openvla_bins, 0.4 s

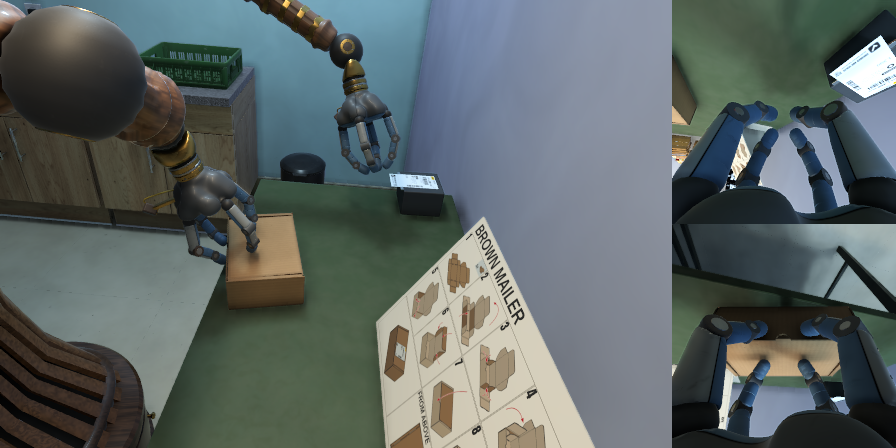R -213 38 950, 34 74 58, 53 -66 53, 72, tips 0 -46 179, 46 0 179, 0 45 179, -46 0 179. L 98 -147 1117, 26 96 10, 25 -17 95, 32, tips 0 25 179, 26 0 179, 0 -26 179, -26 0 179. Base. Camera 1453, 6 -83 -55

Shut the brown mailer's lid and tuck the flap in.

150 127 132 128 128 128 93 128 128 128 128 128 127 128 128 128 128 128 128 165 82 172 121 93 102 42 128 128 128 128 128 128 128 128 128 128 128 128 128 128 128
